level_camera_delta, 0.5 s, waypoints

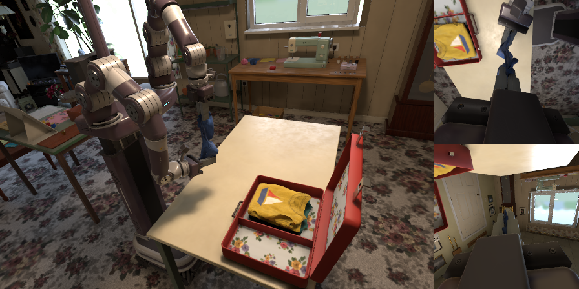R -89 590 812, 80 21 57, -60 10 80, 8. L -94 393 819, 0 100 1, -71 -1 70, 6. Base. Camera 770, -6 54 84, 99 11 0

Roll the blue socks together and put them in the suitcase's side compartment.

R501498503510501486492 L489499491499519500498 B500500500
